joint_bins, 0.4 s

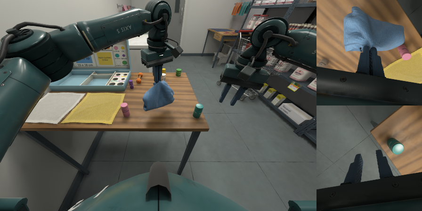R joints 103 58 -84 107 -75 102 -104, 421 -259 159, -2 5 -100, 41 91 4, 28. L joints 106 7 -86 67 -82 100 -88, 523 4 191, 8 1 -100, -53 85 -3, 3. Torso joints 274. Base. Head 0 42. Camera 113 0 409, 74 0 -67, 0 -100 0

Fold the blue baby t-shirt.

128 128 128 128 128 128 128 65 130 122 126 113 130 132 170 0 128 128 128 128 128 128
